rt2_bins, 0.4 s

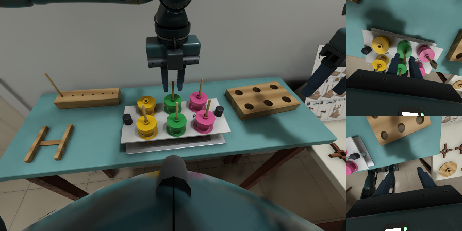R 367 -333 197, 0 0 -100, 12 -99 0, 68. L 429 2 157, 0 0 -100, 12 -99 0, 26. Base. Head 0 50. Camera 106 0 418, 64 0 -77, 0 -100 0

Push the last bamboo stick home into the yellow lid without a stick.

0 128 128 128 128 128 128 98 130 135 162 128 128 128 194 128 128 128 128 128
